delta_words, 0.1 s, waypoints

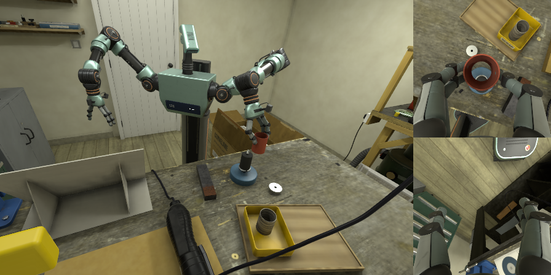R -551 490 928, 0 100 0, 95 0 -30, 126, tips 0 -75 146, 12 74 147, -12 74 147. L 241 395 659, 30 88 -37, -78 0 -63, 48, tips 0 33 145, 12 -32 147, -12 -32 146. Base. Camera 636, 3 52 85, 100 -6 0

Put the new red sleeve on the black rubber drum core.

R left 1 tipaway 0 L left 31 down 8 away 31 ccw 5 close 15t500481495i500516497m500514497 B500500500
